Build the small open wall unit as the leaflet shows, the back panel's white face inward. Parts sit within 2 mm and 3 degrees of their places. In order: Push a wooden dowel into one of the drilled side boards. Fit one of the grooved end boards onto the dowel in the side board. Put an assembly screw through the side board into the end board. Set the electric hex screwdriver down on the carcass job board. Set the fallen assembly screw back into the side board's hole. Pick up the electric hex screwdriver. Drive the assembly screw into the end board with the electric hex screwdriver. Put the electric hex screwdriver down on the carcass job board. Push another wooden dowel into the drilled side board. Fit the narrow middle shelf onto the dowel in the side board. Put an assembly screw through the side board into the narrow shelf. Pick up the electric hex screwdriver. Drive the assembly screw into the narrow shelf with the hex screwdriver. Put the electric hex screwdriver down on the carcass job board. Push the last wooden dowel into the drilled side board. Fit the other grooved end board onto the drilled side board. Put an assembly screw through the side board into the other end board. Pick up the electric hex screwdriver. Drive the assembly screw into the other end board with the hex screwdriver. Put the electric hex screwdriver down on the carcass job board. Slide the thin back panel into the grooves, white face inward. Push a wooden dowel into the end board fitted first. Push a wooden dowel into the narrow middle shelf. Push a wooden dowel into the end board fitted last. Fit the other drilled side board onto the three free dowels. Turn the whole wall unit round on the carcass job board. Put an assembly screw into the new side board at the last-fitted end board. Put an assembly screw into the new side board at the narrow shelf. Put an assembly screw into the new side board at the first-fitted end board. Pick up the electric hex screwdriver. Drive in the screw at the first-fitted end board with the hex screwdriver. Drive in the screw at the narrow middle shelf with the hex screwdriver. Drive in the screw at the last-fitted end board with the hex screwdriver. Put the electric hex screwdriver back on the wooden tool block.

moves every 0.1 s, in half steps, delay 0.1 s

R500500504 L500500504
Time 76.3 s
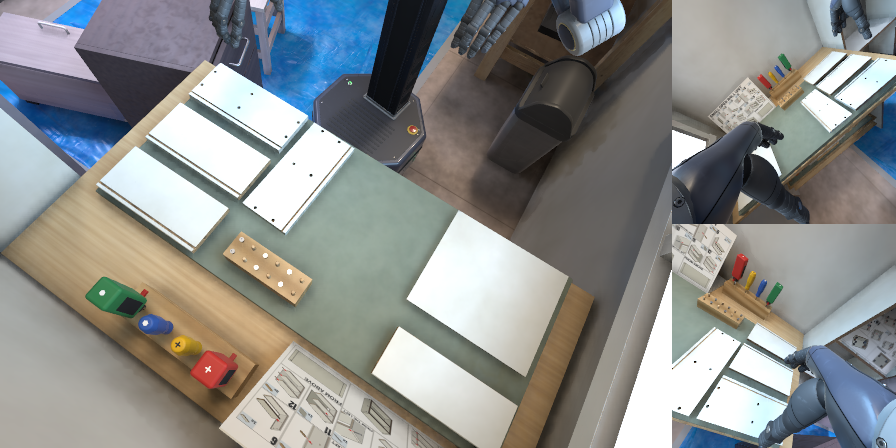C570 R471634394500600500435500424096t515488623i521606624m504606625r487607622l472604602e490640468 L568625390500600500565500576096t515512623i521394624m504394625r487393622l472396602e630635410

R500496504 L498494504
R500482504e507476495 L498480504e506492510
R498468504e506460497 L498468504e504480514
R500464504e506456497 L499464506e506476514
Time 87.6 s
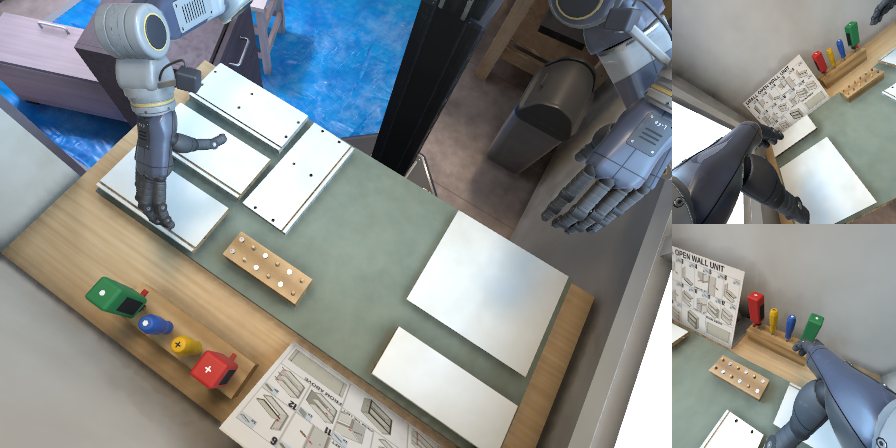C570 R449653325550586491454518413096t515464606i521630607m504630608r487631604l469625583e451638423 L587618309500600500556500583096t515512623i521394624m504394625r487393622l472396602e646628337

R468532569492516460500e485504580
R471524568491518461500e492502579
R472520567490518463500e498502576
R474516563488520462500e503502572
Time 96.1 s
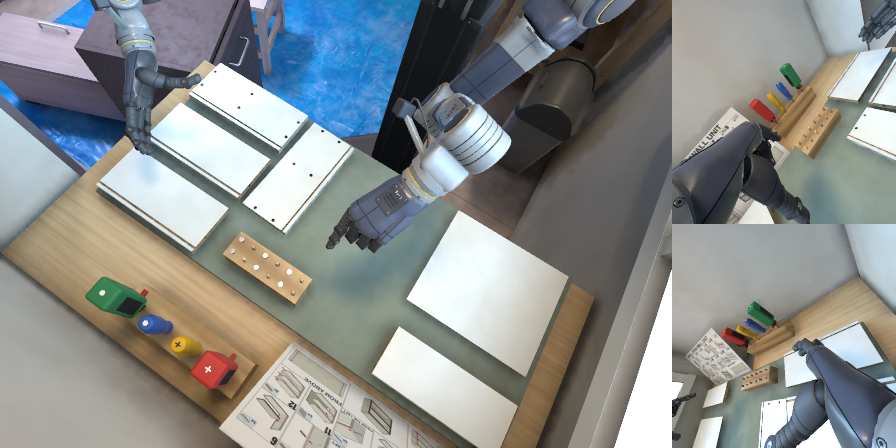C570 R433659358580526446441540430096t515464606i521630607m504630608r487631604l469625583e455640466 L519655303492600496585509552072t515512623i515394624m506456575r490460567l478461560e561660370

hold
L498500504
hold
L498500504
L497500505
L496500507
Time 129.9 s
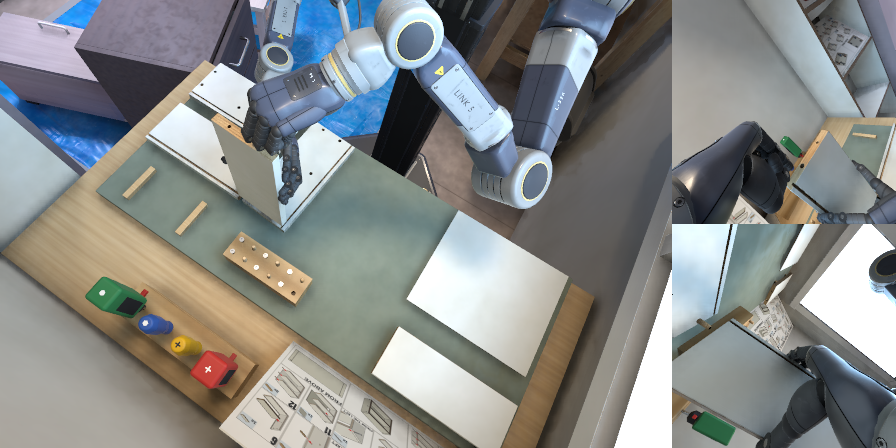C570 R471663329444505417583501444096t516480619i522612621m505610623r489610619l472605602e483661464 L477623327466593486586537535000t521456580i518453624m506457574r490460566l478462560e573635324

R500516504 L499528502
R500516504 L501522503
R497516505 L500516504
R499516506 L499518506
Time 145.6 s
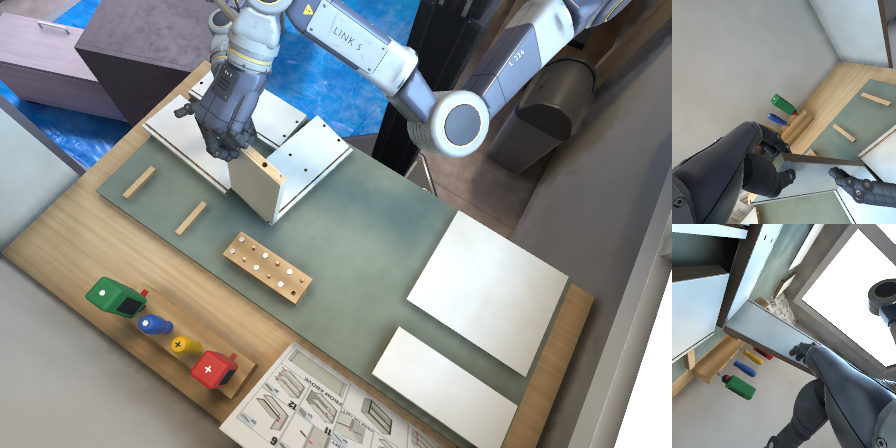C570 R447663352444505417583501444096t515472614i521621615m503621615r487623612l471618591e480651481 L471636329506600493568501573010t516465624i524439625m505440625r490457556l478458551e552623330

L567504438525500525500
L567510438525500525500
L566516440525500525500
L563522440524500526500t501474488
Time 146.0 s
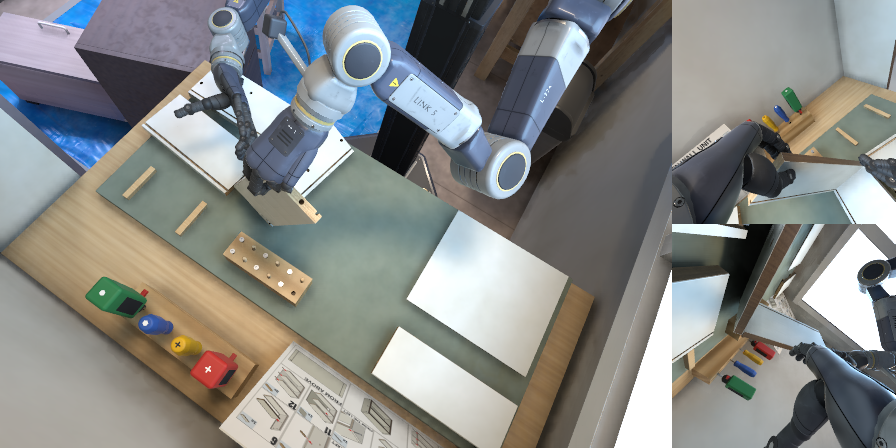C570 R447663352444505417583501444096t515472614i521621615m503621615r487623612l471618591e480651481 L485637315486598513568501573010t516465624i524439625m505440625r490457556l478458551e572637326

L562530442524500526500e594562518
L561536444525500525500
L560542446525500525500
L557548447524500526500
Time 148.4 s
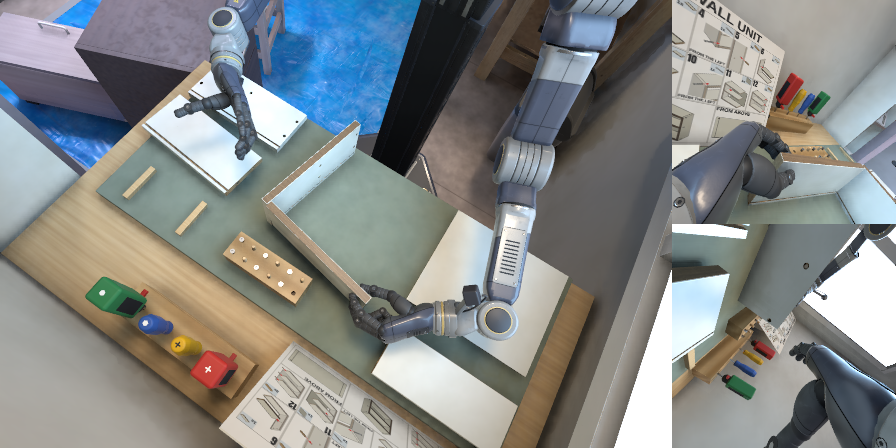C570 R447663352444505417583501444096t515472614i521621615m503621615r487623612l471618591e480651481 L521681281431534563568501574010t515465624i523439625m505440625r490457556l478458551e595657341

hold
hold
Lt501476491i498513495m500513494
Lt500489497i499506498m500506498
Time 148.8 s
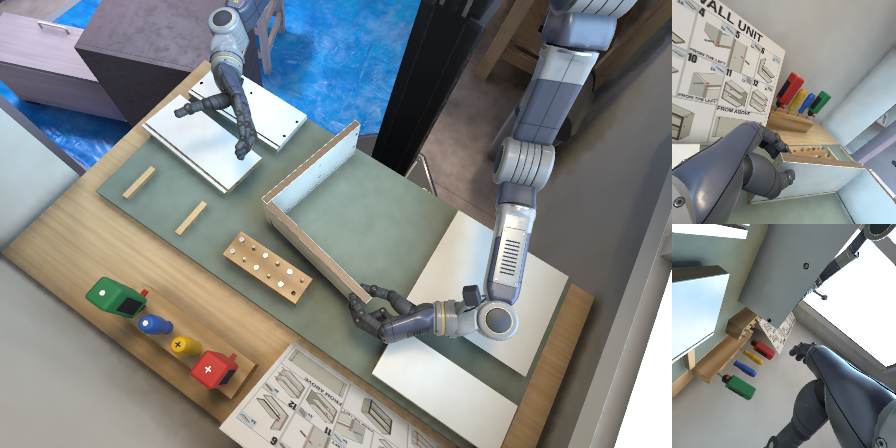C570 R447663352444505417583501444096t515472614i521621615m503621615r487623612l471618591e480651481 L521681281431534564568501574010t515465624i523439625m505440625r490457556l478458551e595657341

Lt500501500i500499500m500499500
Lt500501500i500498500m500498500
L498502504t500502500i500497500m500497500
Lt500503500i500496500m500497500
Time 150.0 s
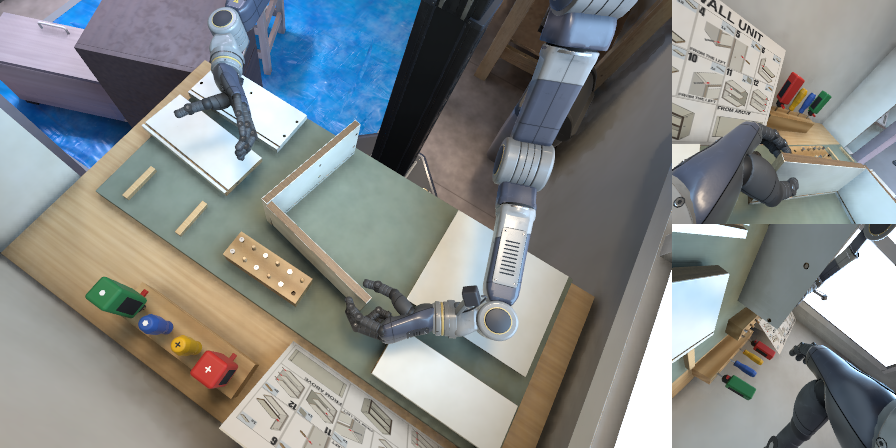C570 R447663352444505417583501444096t515472614i521621615m503621615r487623612l471618591e480651481 L521681281431534564568500574033t515477624i524430625m506429625r490461564l479461559e595657341

Ll500500501
Lr500499501
hold
hold
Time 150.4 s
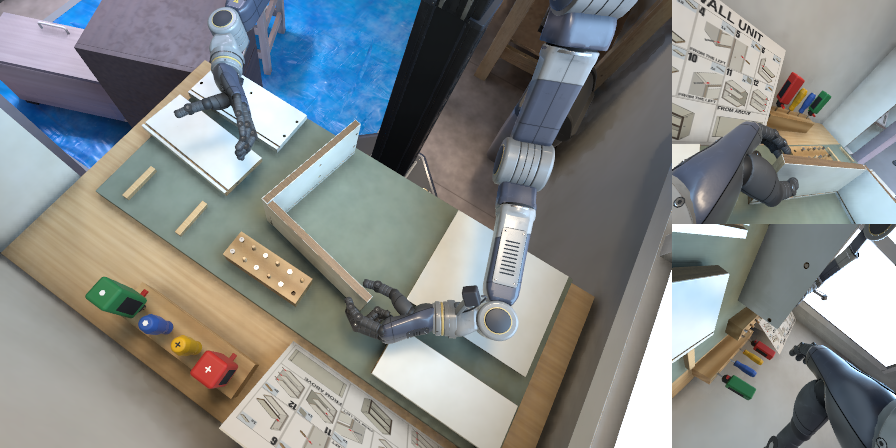C570 R447663352444505417583501444096t515472614i521621615m503621615r487623612l471618591e480651481 L521681281431534564568500574033t515477624i524429625m507429625r490460566l479461560e595657341

L503500504
hold
hold
hold
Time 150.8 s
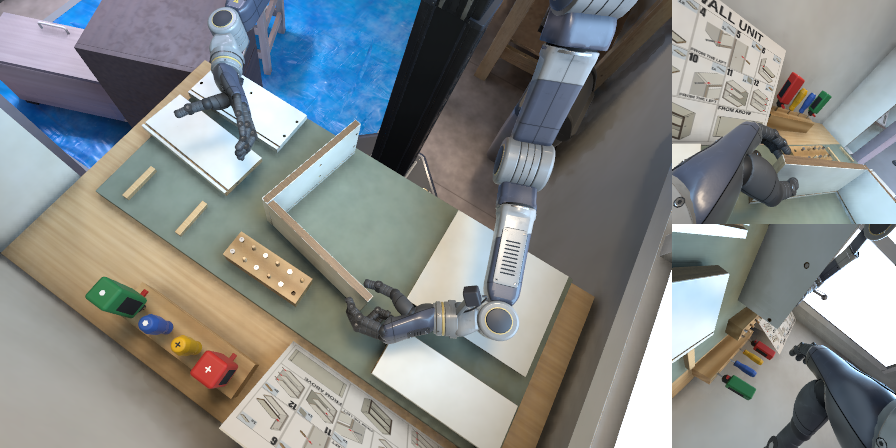C570 R447663352444505417583501444096t515472614i521621615m503621615r487623612l471618591e480651481 L522681281431534563568500574033t515477624i524429625m507429625r490460566l479461560e595657341

Lt500499500i500501500m500502500
Lt500495500i500504500m500505500
Li500504500m500505500
Lt500496500i500504500m500505500
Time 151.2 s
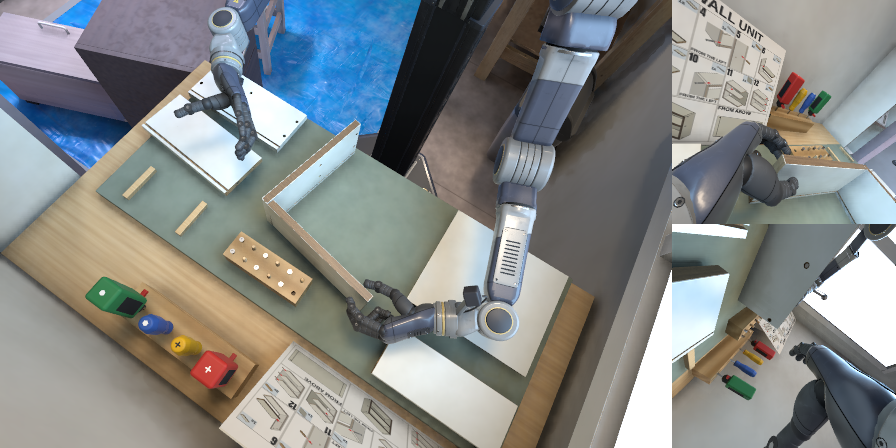C570 R447663352444505417583501444096t515472614i521621615m503621615r487623612l471618591e480651481 L522681281431534564568500574028t515475624i524431625m507432625r490460566l479461560e595657341

Lt500496500i500504500m500505500
Lt500496500i500504500m500505500
Lt500496500i500504500m500505500
Lt500501500i500504500m500506500
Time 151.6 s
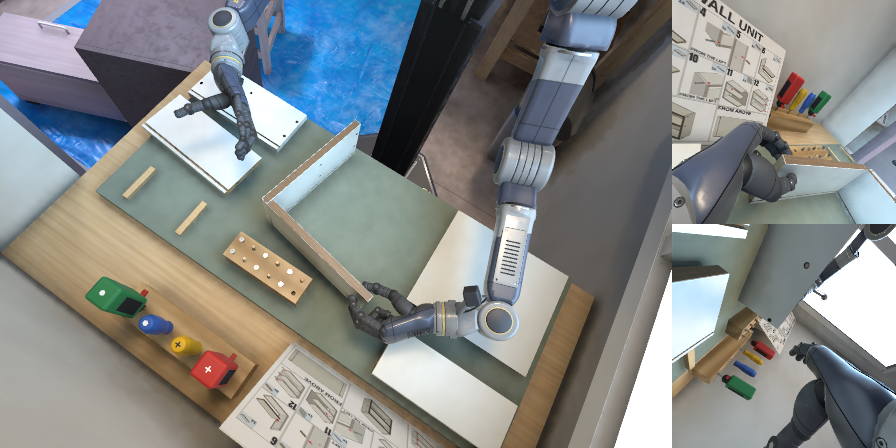C570 R447663352444505417583501444096t515472614i521621615m503621615r487623612l471618591e480651481 L522681281431534564568500574018t515470624i524436625m507439625r490460566l479461560e595657341

Li500505500m500506500
Li500505500m500501499
Li500505500
Li500505500
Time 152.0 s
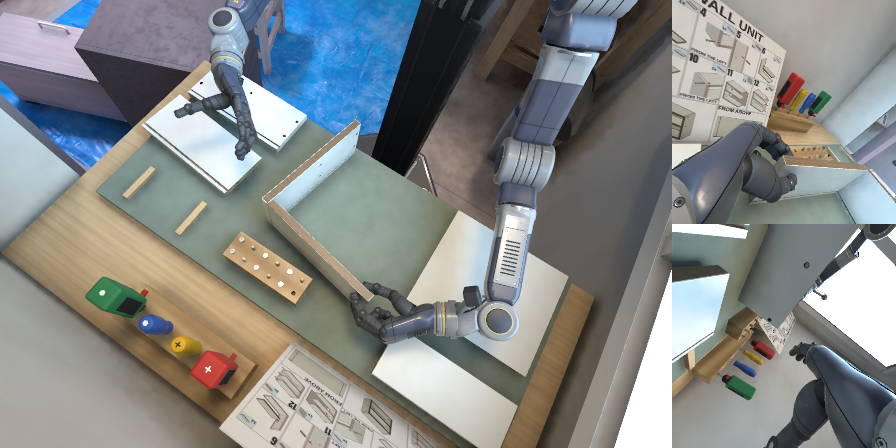C570 R447663352444505417583501444096t515472614i521621615m503621615r487623612l471618591e480651481 L522681281431534563568500574015t515472624i524442625m507442626r490460566l479461560e595657341

Lt500497500i500501500m499502500
Lt501485496i499505497m499507497r500500499l500500498
Lt502475491i498510495m499511495r500500497l501500497
Lt503471489i497513495m499513494
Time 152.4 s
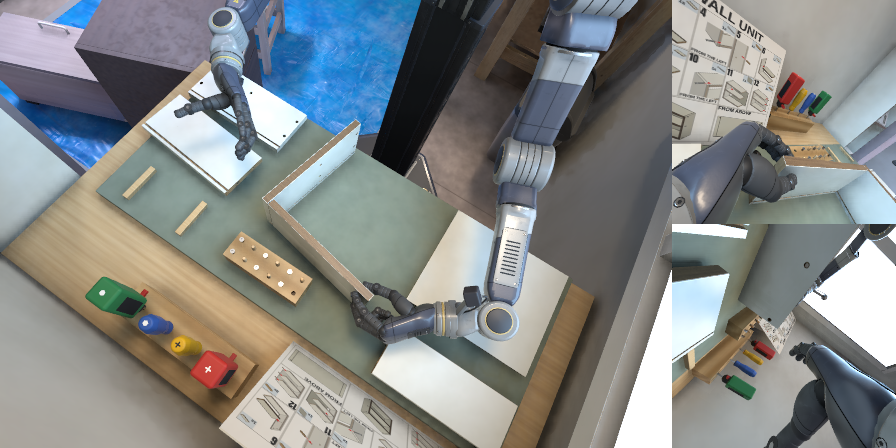C570 R447663352444505417583501444096t515472614i521621615m503621615r487623612l471618591e480651481 L522681281431534564568500574012t515470624i524443625m506443625r490460565l478461559e595657342

Lt503473490i497513495r500500497l501499497
Lr500500497
Lt503473489r500500497l500500498
Lm500513493r500500497l500500498
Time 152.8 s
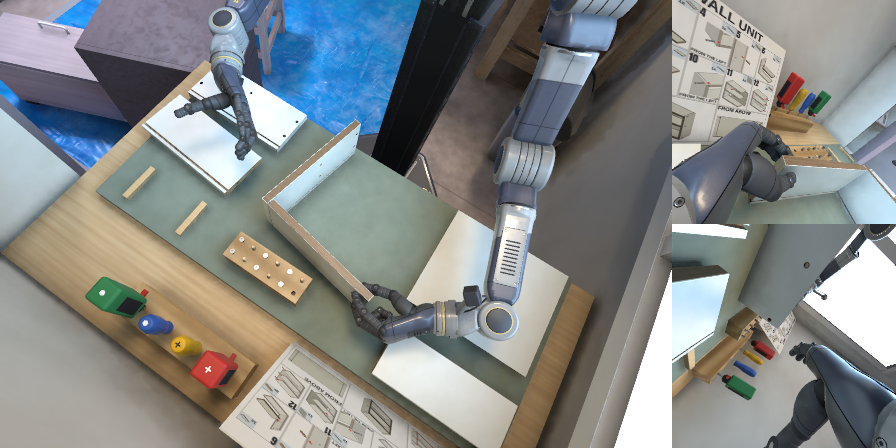C570 R447663352444505417583501444096t515472614i521621615m503621615r487623612l471618591e480651481 L522681281431534563568501574010t515469624i524444625m505444625r490460561l479460555e595657341

hold
Lr500499497l500499498
hold
L500500504
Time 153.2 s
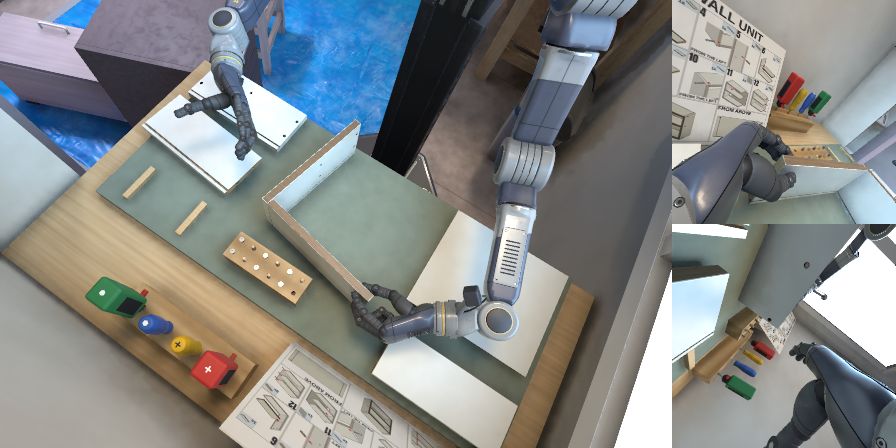C570 R447663352444505417583501444096t515472614i521621615m503621615r487623612l471618591e480651481 L522681281431534563568500574010t515469624i524444625m506444625r491459558l479460553e595657342

L503500506500498500500r499499499l500499499
L508500511500494500500
L512500515500492500500
L517500520500490500500r500499499l500499499
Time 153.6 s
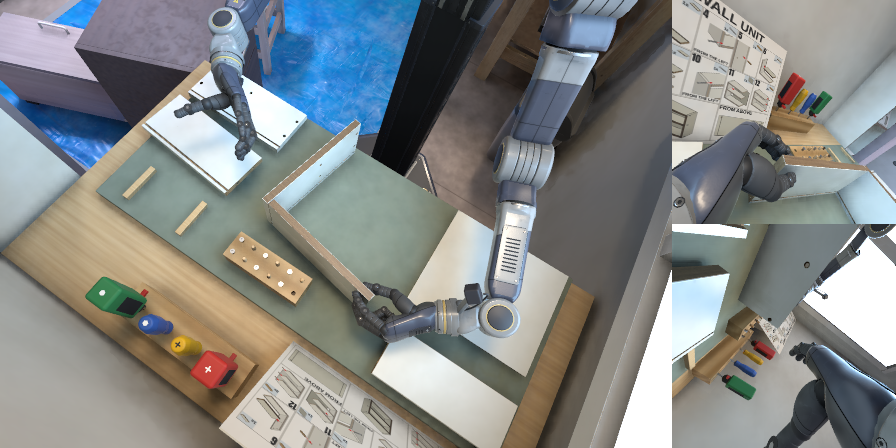C570 R447663352444505417583501444096t515472614i521621615m503621615r487623612l471618591e480651481 L523681282429534561565500576010t515469624i524444625m507443625r490458557l478459552e597660345

L520500522500488500500
L522500523500488500500
L522500523500488500500
L521500520500486500500
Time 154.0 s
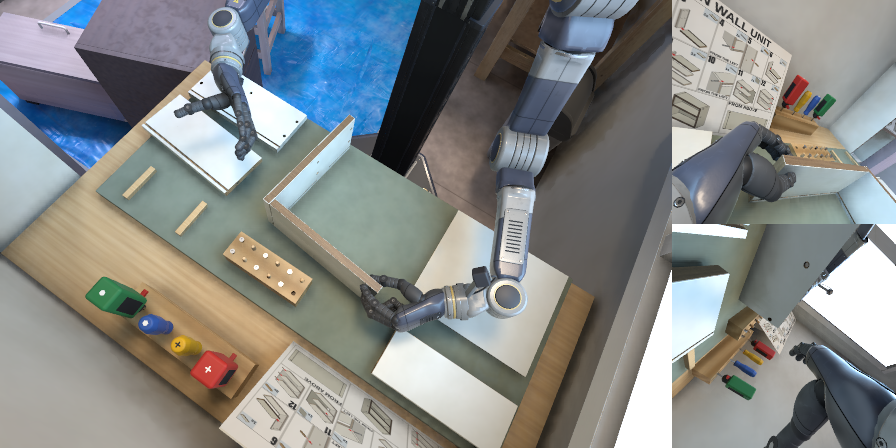C570 R447663352444505417583501444096t515472614i521621615m503621615r487623612l471618591e480651481 L527681286424534555558500581010t515469624i524444625m507443625r490458556l478458551e599665356

L519500519500488500500
L516500517500490500500
L511500513500492500500
L507500508
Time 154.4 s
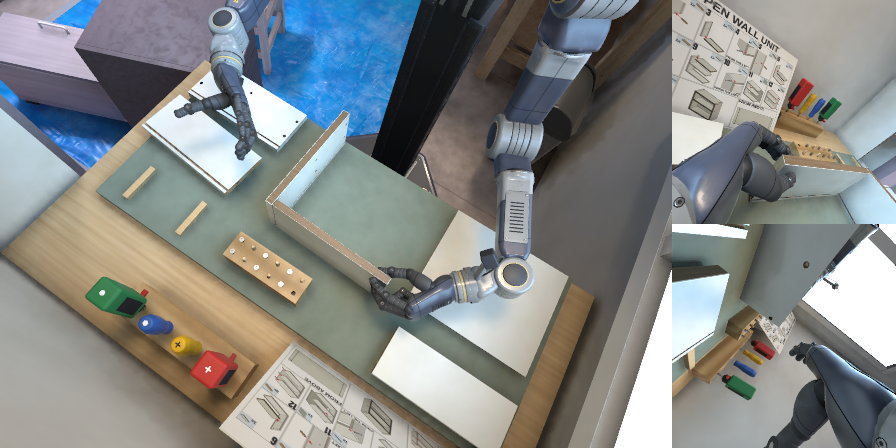C570 R447663352444505417583501444096t515472614i521621615m503621615r487623612l471618591e480651481 L531681289419534547551500586010t515468624i524444625m507443625r490458556l478458551e599667364

hold
hold
hold
hold
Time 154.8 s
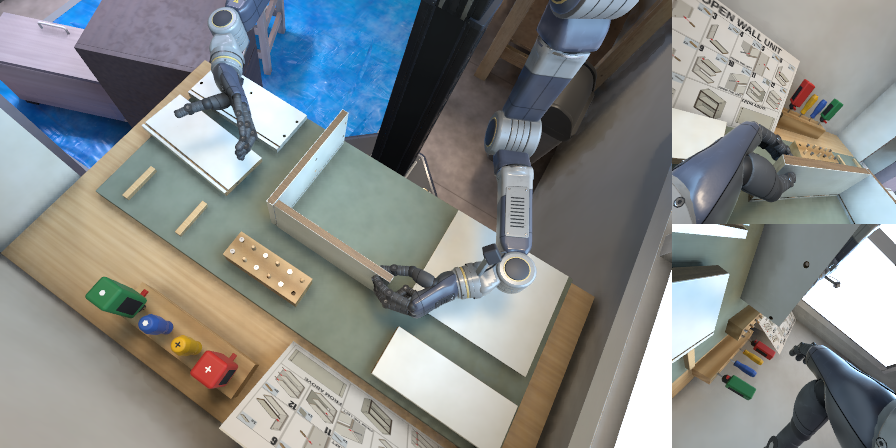C570 R447663352444505417583501444096t515472614i521621615m503621615r487623612l471618591e480651481 L532681289419534547550500587010t515468624i524444625m507443625r490458556l478458551e599668365

hold
hold
hold
hold
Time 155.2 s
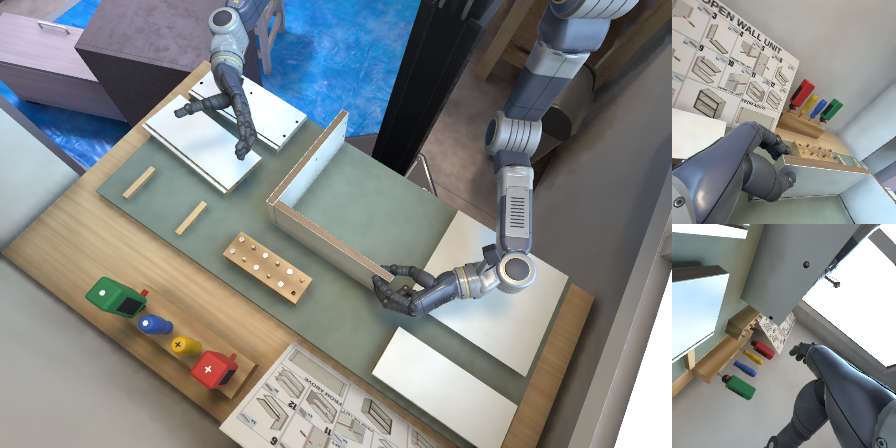C570 R447663352444505417583501444096t515472614i521621615m503621615r487623612l471618591e480651481 L532681289419534547550500587010t515468624i524444625m507443625r490458556l478458551e599667365

hold
hold
Lt502482495i498508497m499510496
Lt501496499i500502499m500502499
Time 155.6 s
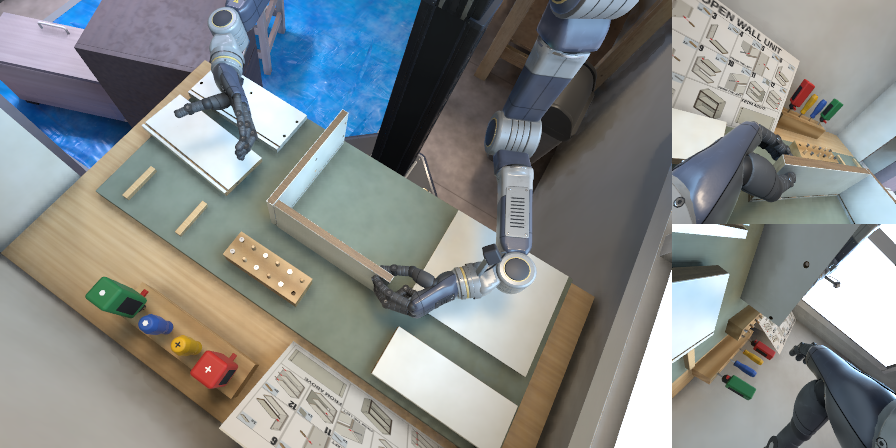C570 R447663352444505417583501444096t515472614i521621615m503621615r487623612l471618591e480651481 L532681289419534547550500587010t515469624i524444625m507443625r490458556l478458551e599667364

Lt500501500i500499500m500499500
Lt500502500i500498500m500498500
Lt500503500i500497500m500497500
Lt500504500i500493500m500493500r500500501l500501501
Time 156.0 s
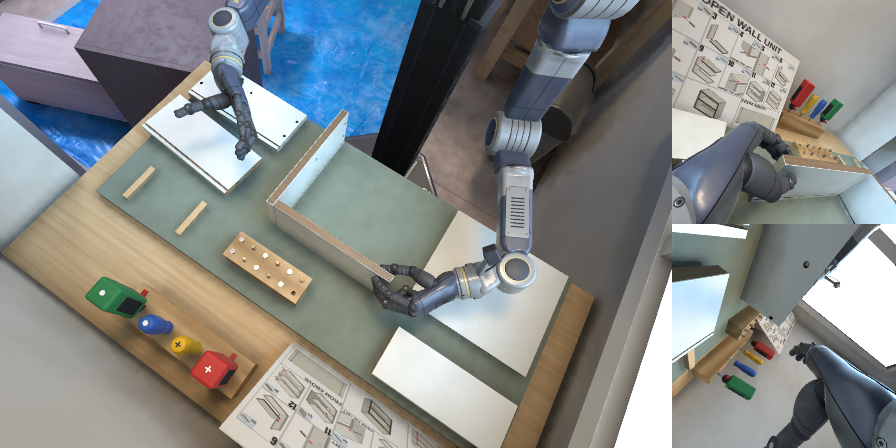C570 R447663352444505417583501444096t515472614i521621615m503621615r487623612l471618591e480651481 L532681289419534547550500587015t514471624i524441625m507441626r490458556l478458551e599667365

Lt500508500i500488500m500488500r500500503l501502503
Lt500505500m500491500r500501504l501502506
Lr500502507l500501503
Lt501500500r500500504l500500502
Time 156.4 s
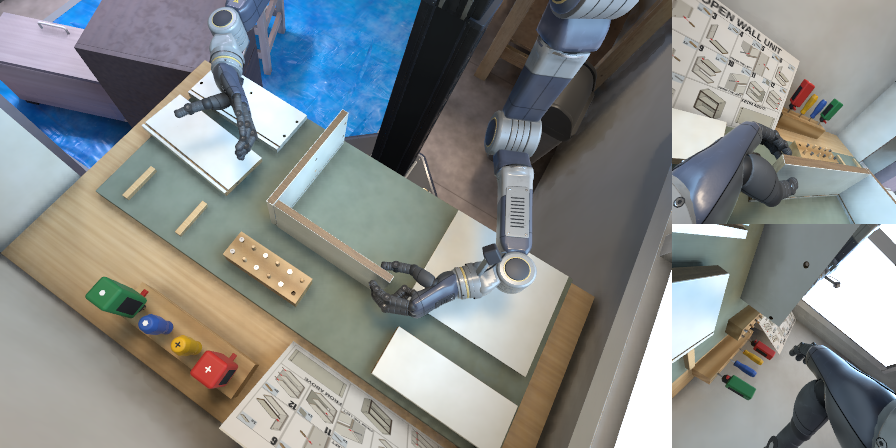C570 R447663352444505417583501444096t515472614i521621615m503621615r487623612l471618591e480651481 L532681289419534547550500587033t514478624i524430625m507430625r490459560l479460555e599667365

Lr500499503l500500502
Lr500500502
Lr500500502
Ll500500502
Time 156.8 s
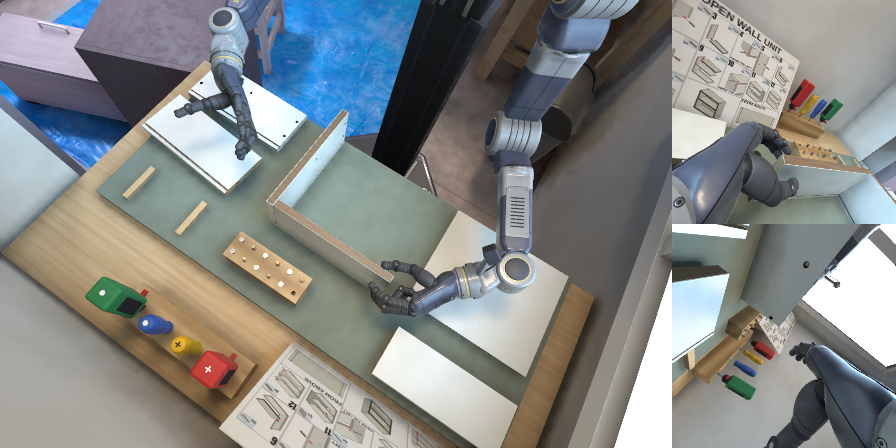C570 R447663352444505417583501444096t515472614i521621615m503621615r487623612l471618591e480651481 L532681289419534547550500587034t515478624i524429625m507429625r490459565l478460558e599667365

Lr500501501
Lr500501501
Ll501501501
L501490503
L502478501e511498492
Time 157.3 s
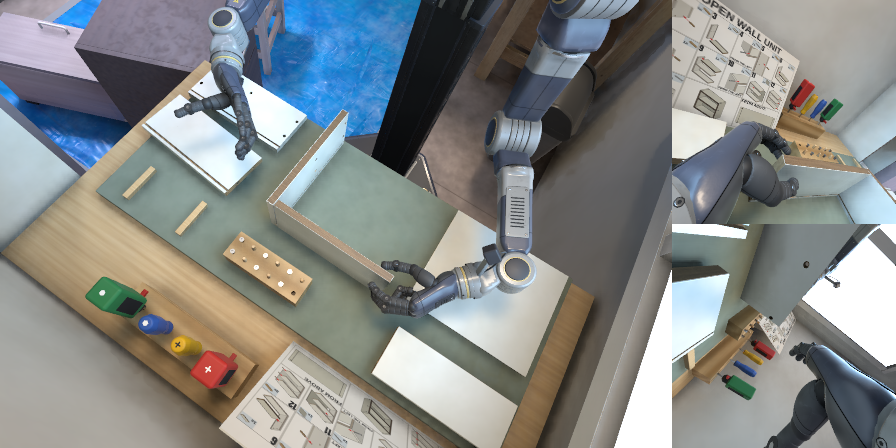C570 R447663352444505417583501444096t515472614i521621615m503621615r487623612l471618591e480651481 L532681289419534547550500587034t515478624i524429625m507429625r490460566l478461560e599667365

L502462501
L498446504
L488440510
L481442515
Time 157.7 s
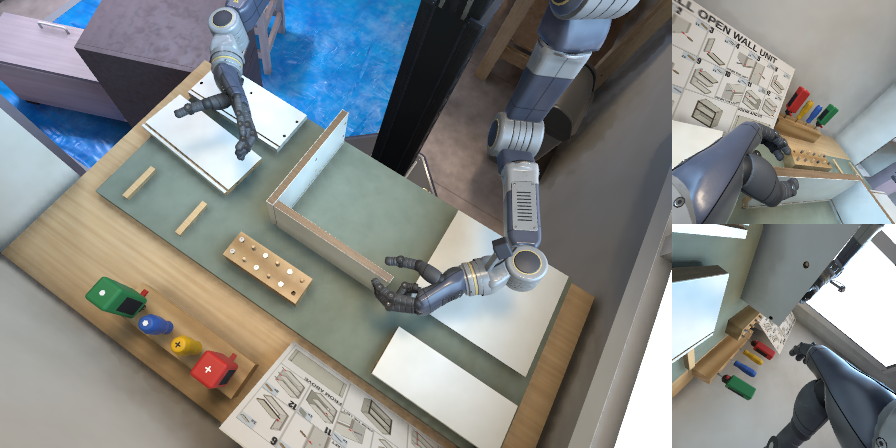C570 R447663352444505417583501444096t515472614i521621615m503621615r487623612l471618591e480652481 L532671289418534547550500587034t515478624i524429625m507429625r490460566l479461560e600667364

L480456517
L481472515499500502500
L487488511
hold
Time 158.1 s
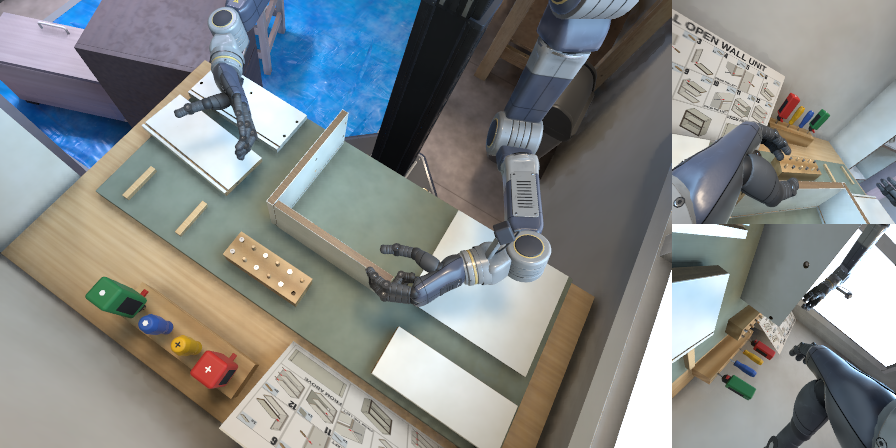C570 R447663352444505417583501444096t515472614i521621615m503621615r487623612l471618591e480652481 L528663292418534547550501587034t515478624i524429625m507429625r490460566l479461560e600667364

L498500504
L499500502
hold
hold
L499502502
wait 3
B501499508
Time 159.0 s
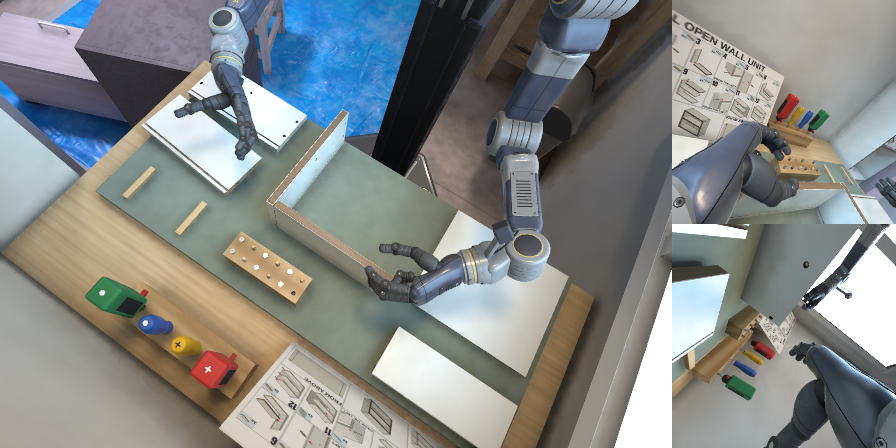C570 R447663352444505417583501444096t515472614i521621615m503621615r487623612l471618591e480652481 L527662292418534547550501587034t515478624i524429625m507429625r490460566l479461560e600667364

B502497525
B503495542
B504495552
B505495552
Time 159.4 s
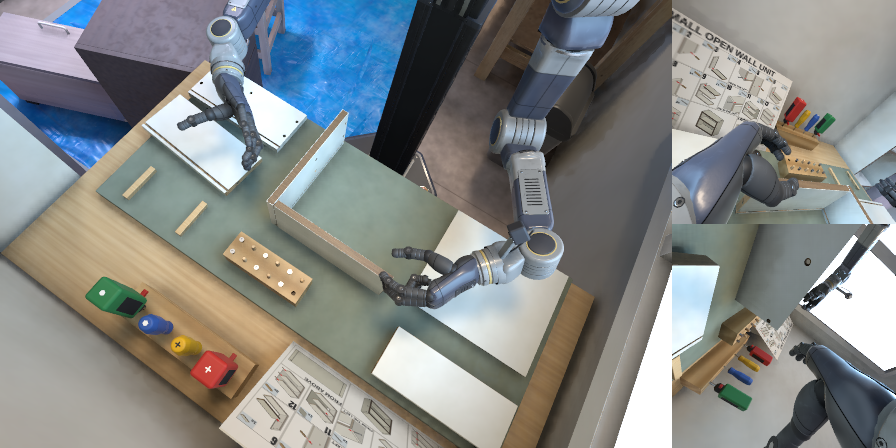C570 R453663341452506413588501452096t515472614i521621615m503621615r487623612l471618591e472652471 L538663289414534539542501591034t515478624i524429625m507429625r490460566l479461560e605668369

L502500505 B504496543
B502498527
hold
hold
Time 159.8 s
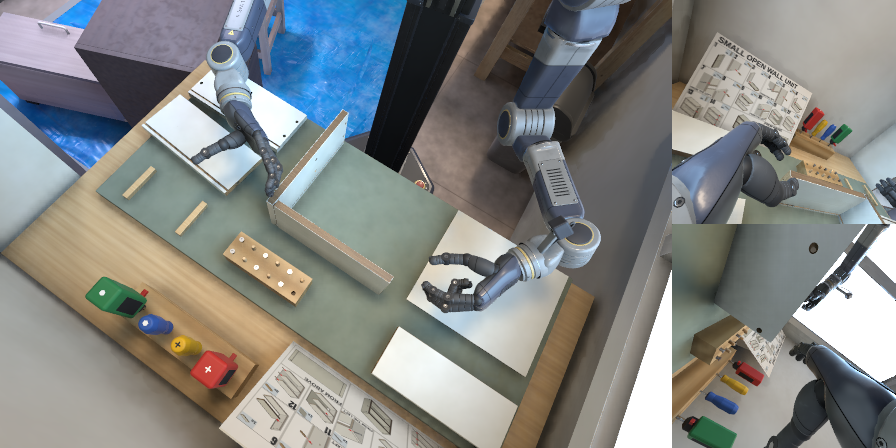C570 R461663329461505408592501461096t515472614i521621615m503621615r487623612l471618591e468651463 L552663286411534529531501595034t515478624i524429625m507429625r490460566l479461560e608668372

hold
hold
hold
hold
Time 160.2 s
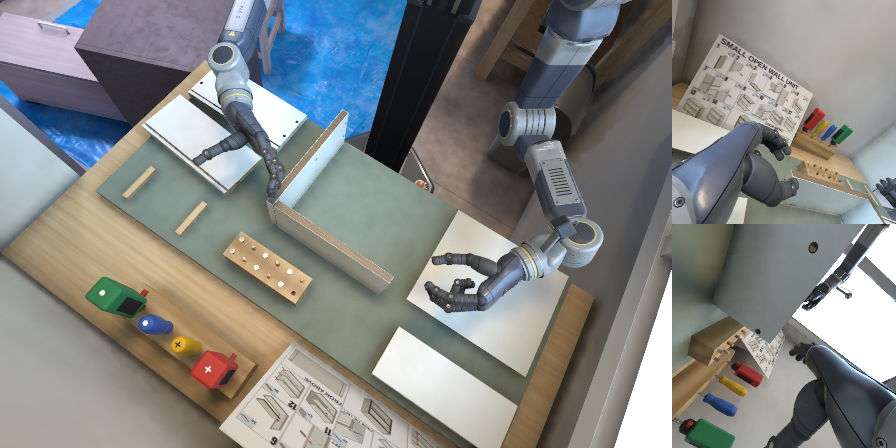C570 R461663329461505408592501462096t515472614i521621615m503621615r487623612l471618591e468651463 L552663287411534529531501595034t515478624i524429625m507429625r490460566l479461560e608668372

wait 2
Rt501502502i499497502m500488503r500494502
R498502504t501507505i496492506m500452498r500466506l501485511
Rt501512508i495487508m501434479r501429486l504449514
Rt501513507i496487507m503443460r502431461l507426488
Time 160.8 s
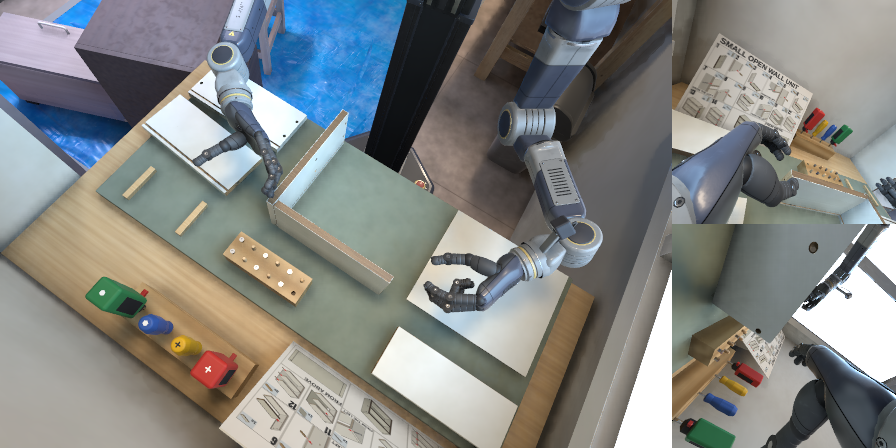C570 R461663329461505408592501461096t515475616i519618617m503601619r487610616l472615595e468651463 L552663287411534529531501595034t515478624i524429625m507429625r490460566l479461560e608668372

Rt502509504r503459451l506442457
Rt499505502m502491481r502488469l504475457
Rm500497492l500497478
Ri500501500r501499497l500500494
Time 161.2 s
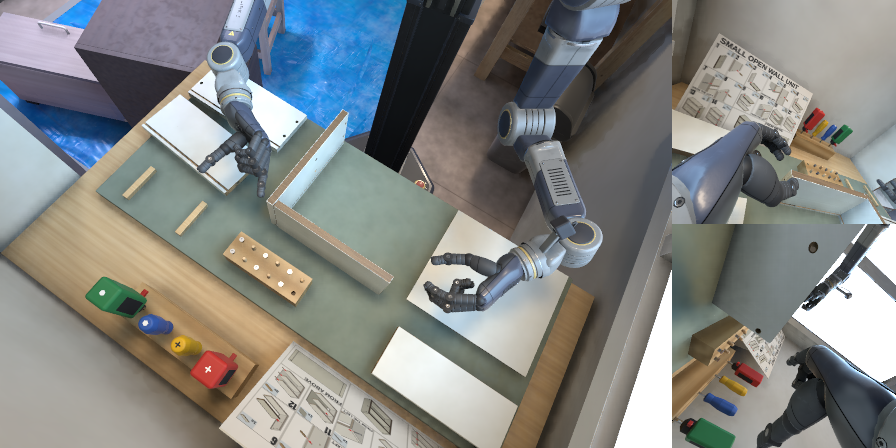C570 R461663329461505408592501461072t516487623i515605624m507544577r490540568l479539564e468651463 L552663287411534529531501595034t515478624i524429625m507429625r490460566l479461560e608668372

Rr500500498l501500498
Rl501500499 Li500499500
Lt500506502i500492502m500496501r500501503
Lt500518502i499480502m499485502r500502518l501502510
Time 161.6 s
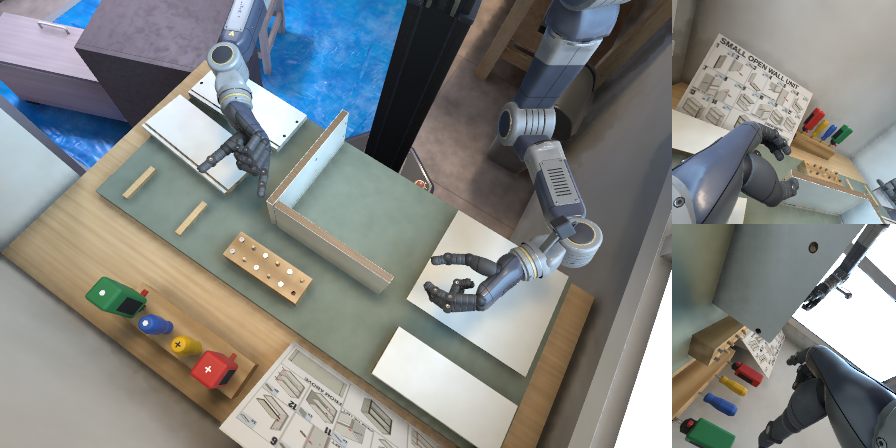C570 R461663329461505408592501461072t515488623i515606624m506543575r490540566l479539560e468651463 L552663287411534529531501595037t515479625i524426626m507428626r490460567l479461560e608668372

Lt500528500i498475500m498474501r497481546l500495533
Lt500527497i497478498m498471499r496443551l495466547
Li498485497m498480498r497439533l491438531
Lm499490498r500455507l493443507
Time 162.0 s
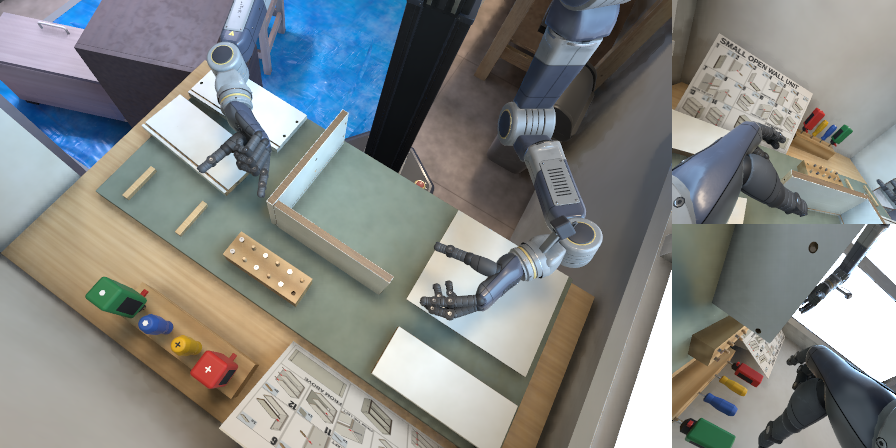C570 R461663329461505408592501461072t515488623i515606624m506543575r490540566l479539560e468651463 L552663287411534529532501595096t515510624i521397625m504397626r486413624l475428609e608668372

Ll498469493
Lr501492498l500489495
R501502503501502498500t500506502i500489502 Lt500494501i500506501m500507500r500506499l501510504
R503500499503504495500t500511501i500483499 Lt500489501i500512501m500512500r500512500
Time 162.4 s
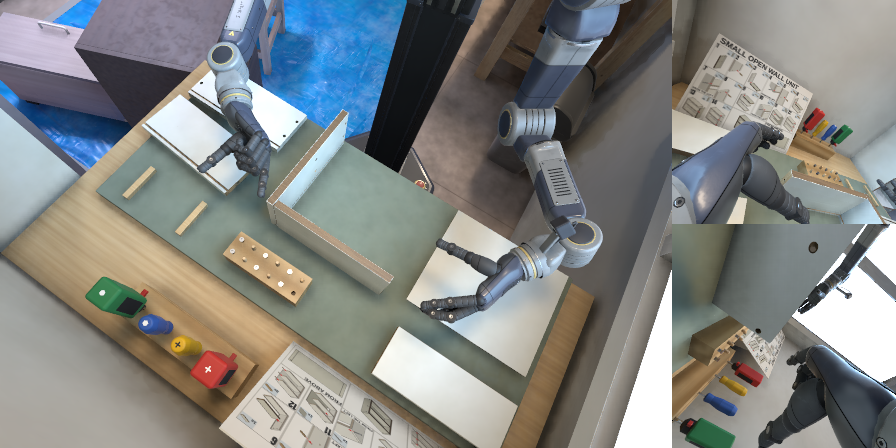C570 R462663329461506408592501461069t515489623i515602625m506543575r490540566l479539560e468651463 L552663287411534529531501595096t515510624i521397625m504396625r488397621l472400605e608668372

R506498492506506489500t500511501i500485497 Lt500485501i500514500m500512500r500512500l500508504
R513498484512512481500t500510499i500488488 Lt500488500i500511500m500512500r500513500l500508502
R515496481517516477500t500509494i501488484 L498500504t500488500i500512500m500512500r500512500l500514501
R517494480517518473500t500511488i501490488 Lt500487500i500513500m500512500r500512500l500514501
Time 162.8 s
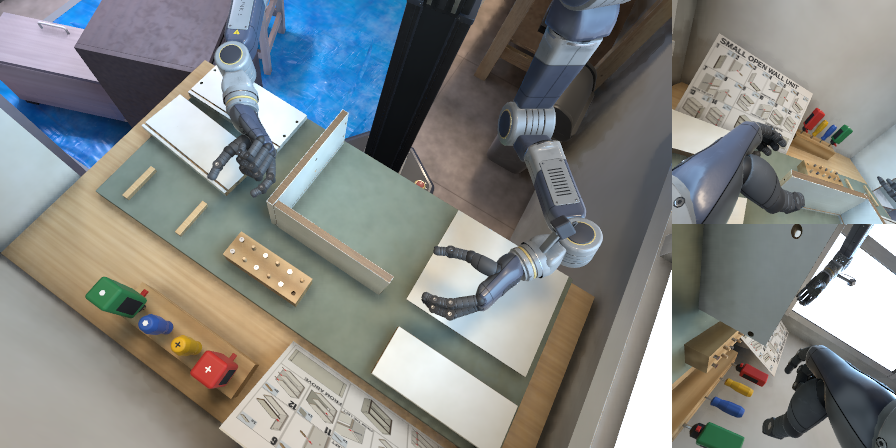C570 R464662326455519413588494453043t515504623i516580613m506543575r490540566l479539560e458645460 L552663287411534529531501595065t515493624i521414626m504412625r487415621l472416609e608668372

R518492478517520473500t501511484i501491494 Lt500488500i500511500m500512500r500512500l500511500
R519494476518520474500t501511488i501491499 Lt500490500i500510500m500512500r500510500l500505500
R518494475518518474500t501512494i500495500 Lt500492500i500505500m500505500r500505500l500503500
R518494475517518473500t501510498i501495500 Lt500498500i500504500m500505500r500503500
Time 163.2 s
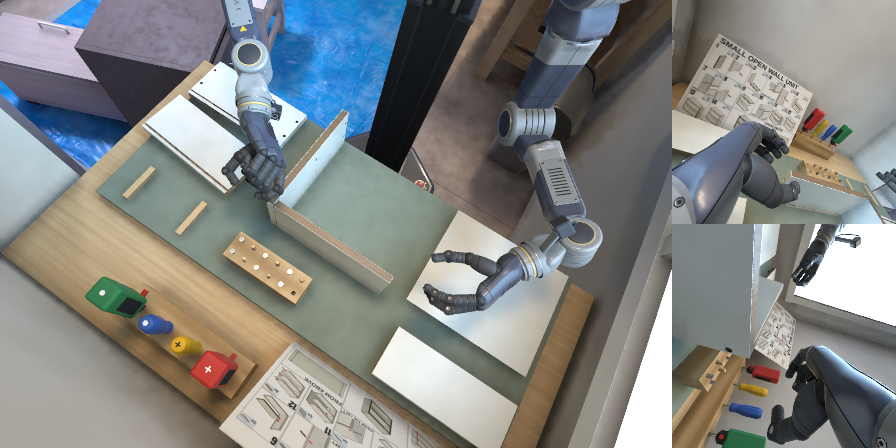C570 R468661321450539423579485441025t516517608i517570608m506543575r490540566l479539560e443634450 L552662287411534529531501595040t515481624i521426625m504426625r487427622l472426609e608668372

R515494476517520473500t501509499i500498500 Li500501500m500501500
R515494476517520473500t499499499i500497499m500500499l500501499 Lt501492498i500506499m500504499
R516494474517518473500t499495500i500498500 Lt500497500i500502500m500501500
R516498474518518474500t500501500i500498500 Lt501488498i500506499m500504500
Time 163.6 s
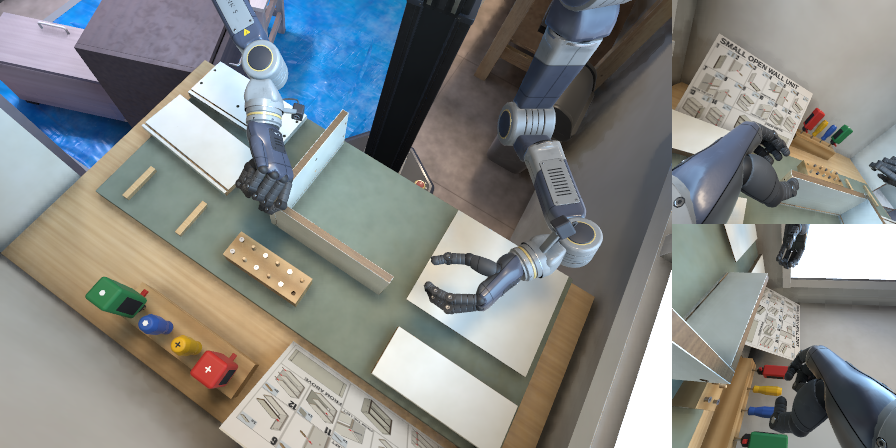C570 R472660314450562439563478426017t516523606i517566607m506543574r490540566l479539559e433620429 L552663287411534529531501595029t516475624i521432625m504429625r487428622l472427609e608668372

R516504474518520474500 Lt499503501i500498501m500500501
R516508474518520471500m500500501l500500501 Li500497500m500499500
R515510476518518471500t500501499i500499499
R513510475517518473500t501505498i501494498m500500499r500500499l500500499 Lt500502500
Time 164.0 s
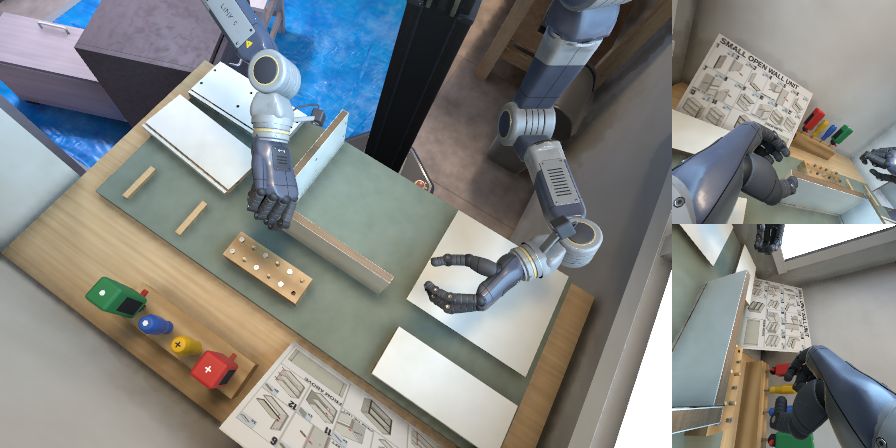C570 R477662309458579456547478414013t517527606i518565607m507543574r490540566l478539560e434616415 L552663287411534529531501595033t515477625i521430625m504429625r487428622l472427609e608668372

R514510473517518473500t500501500i500499500m500501500r500500501l501500500
R514510473518518474500t501504499i501496499m500500499r500500499l501500499
R513510475518520474500t500500501i499503501m500500501r500500501l500500501
R513512475517520473500e522490437
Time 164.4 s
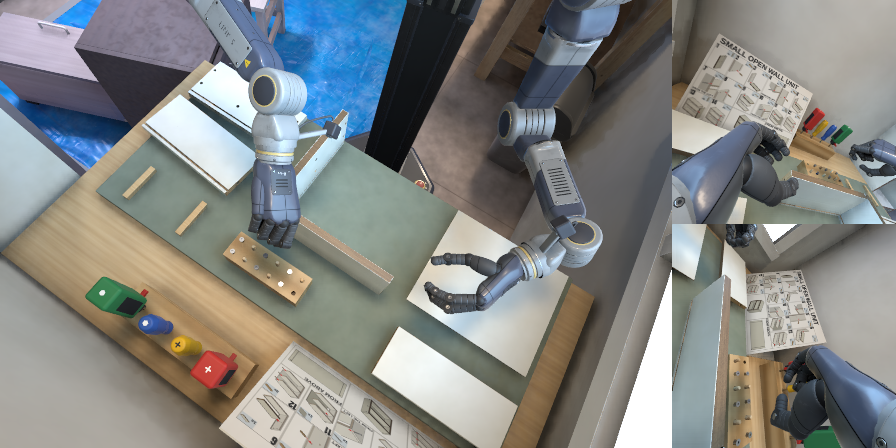C570 R480664304468591472532482407008t518530606i518561607m507543574r490540566l479539559e436614406 L552663287411534529531501595033t515477624i521429625m504429625r487428622l472427609e608668372

R513512475517518473500
R511514474517518473500
R510524476516518474500
R510542481514516478500
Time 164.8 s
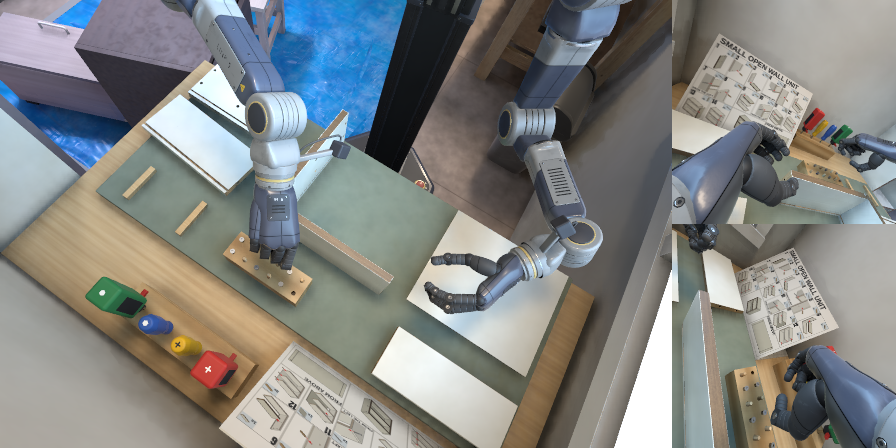C570 R484669297487599490513492401010t517529606i518565608m507543574r490540566l478539560e440614395 L552663287411534529531501595033t515477624i521429625m504429625r487428622l472427609e608668373

R508562484512512481500
R504580488507508486500e533536468
R502582492505506491500e533534472
R501564498503506495500e528526476
